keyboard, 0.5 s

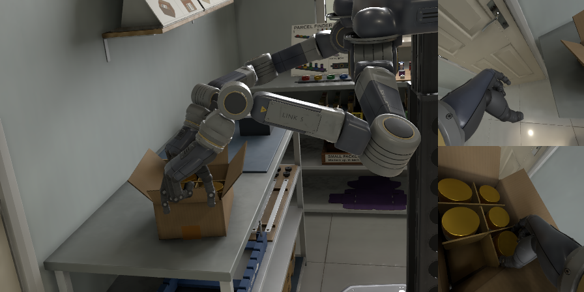R -160 575 1410, 0 100 0, -81 0 -59, 45, tips 16 6 124, 14 89 125, 6 43 70, -10 42 60, -22 40 54. L -112 459 971, 0 100 1, 99 0 13, 51, tips 15 -2 125, 15 -92 126, 6 -44 74, -10 -40 66, -21 -39 60. Base. Camera 668, -4 33 94, 99 11 0

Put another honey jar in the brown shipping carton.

R> r81 w1 z8 thumb 0 -1 0 index 1 4 0 middle 0 0 3 ring 0 -1 5 little 0 -1 3
